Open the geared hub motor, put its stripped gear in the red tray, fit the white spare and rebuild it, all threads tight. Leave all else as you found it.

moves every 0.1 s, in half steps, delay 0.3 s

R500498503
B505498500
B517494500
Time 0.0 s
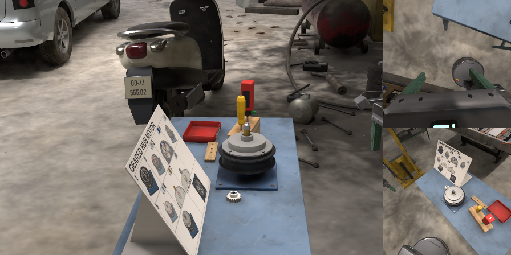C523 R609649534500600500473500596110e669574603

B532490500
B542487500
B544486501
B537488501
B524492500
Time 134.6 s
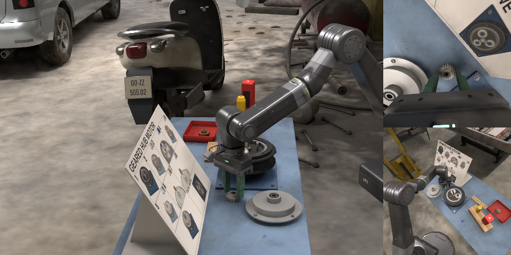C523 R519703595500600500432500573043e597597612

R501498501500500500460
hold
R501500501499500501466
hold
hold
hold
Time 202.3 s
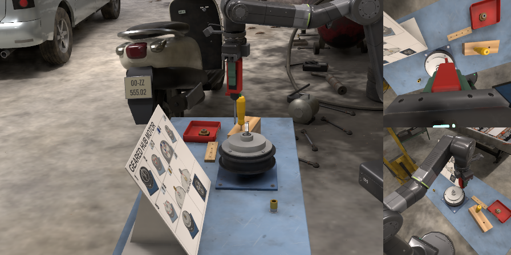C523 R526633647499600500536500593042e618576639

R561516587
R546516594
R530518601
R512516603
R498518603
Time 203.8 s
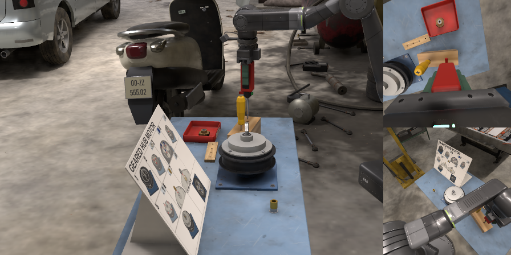C523 R540652705500600500536500593042e620576660

hold
hold
R503496497
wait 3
R501498499
R501500499
R503506497
R504510499
R504508499
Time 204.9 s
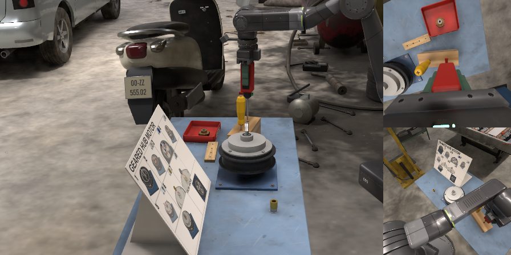C523 R540653704500600500536500593042e620576660

R503504500
R501500499
hold
R503496497
hold
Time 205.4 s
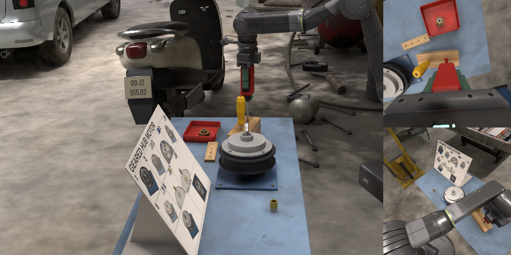C523 R540655704500600500536500593042e620576660

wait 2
R503506500
R503518500
R501534499
R501554499
R500574497
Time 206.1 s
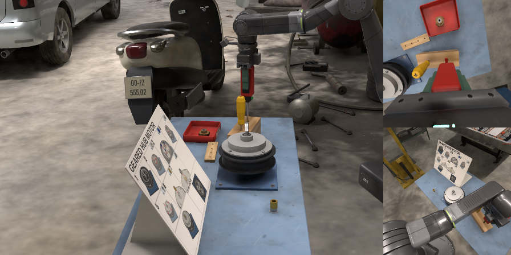C523 R540657704500600500536500593042e619576661

R497586500
R499530499
R501506499
R501500499
hold
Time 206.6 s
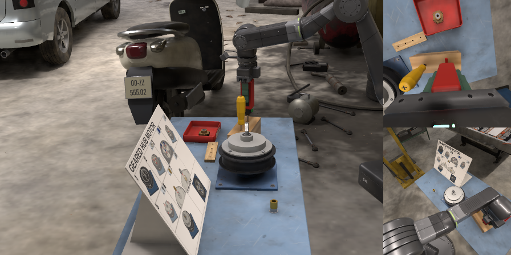C523 R540669704501600500536500593042e616578661

hold
hold
R501498499500500503528
hold
hold
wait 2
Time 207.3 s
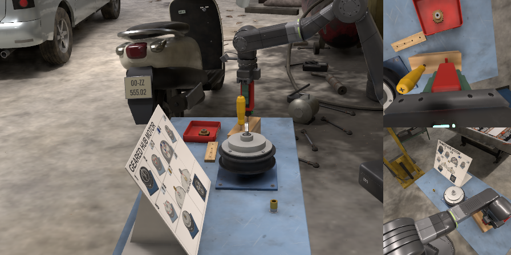C523 R540670704500600500536500593042e616578662

hold
hold
hold
R492496503499500496500
R476492508497500492500
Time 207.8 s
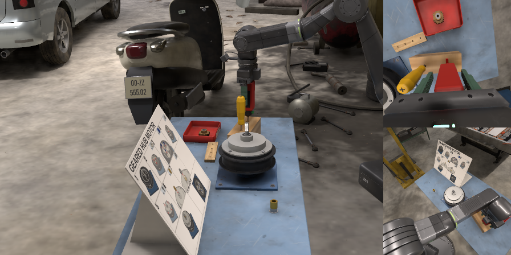C523 R540670704499600500536501593070e616578662

R461494515495500485500
R452498518491500478460
R461514515487500471460
R475528509488500466460
R492538503490500470463
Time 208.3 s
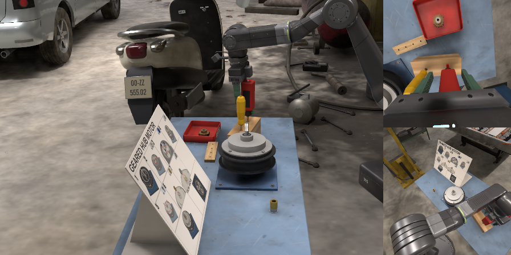C523 R534669707508600497536500593070e609583664

R506542497491500480500
R517536494496500490500
R521528493
R518516493
R513506496500500500480
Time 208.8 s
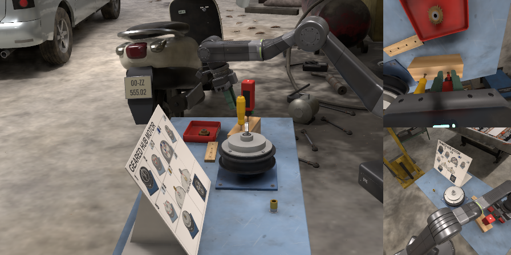C523 R530679708533594487537500593020e589602671

R506502497
hold
hold
R504500499
R507500496
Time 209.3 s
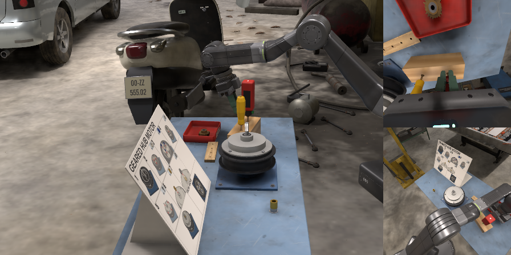C523 R532681707533594487537500593007e591601671

R511500494
R514500494
R514500494500500500517
hold
hold
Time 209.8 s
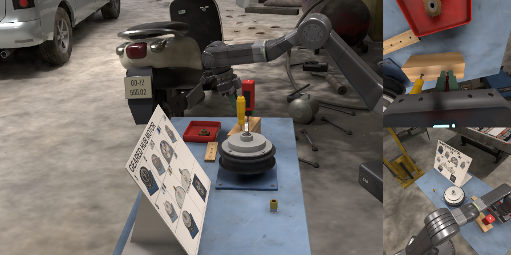C523 R533681707533594487536500593007e591600671

hold
hold
hold
R497496500
R489490503
R479480507500500503500
